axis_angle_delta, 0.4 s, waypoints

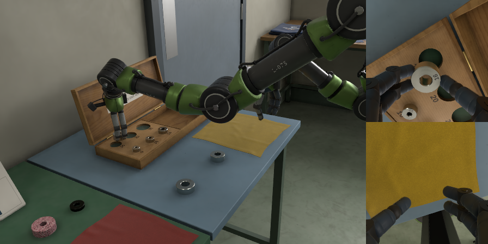R 386 -87 82, 0 0 -100, -26 -97 0, 44, tips 0 -31 145, 12 30 147, -12 31 147. L 768 268 77, -1 0 -100, 82 -58 -1, 33, tips 0 25 145, 12 -25 146, -12 -25 147. Base. Camera -41 1047 625, 52 -74 -43, -83 -55 -6

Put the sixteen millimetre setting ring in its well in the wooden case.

right position: -0.1 0.0 0.1; gripper: 4.4; thumb: 0.0 0.1 0.0; index: 0.0 0.0 0.0; middle: 0.0 -0.1 0.0
left position: 1.5 1.0 -0.8; rotation: 0.24 -0.96 0.16 0.3; gripper: 1.9; thumb: 0.0 -1.2 -0.3; index: 0.0 1.0 -0.3; middle: 0.0 1.0 -0.2
base: 0.0 0.0 0.0
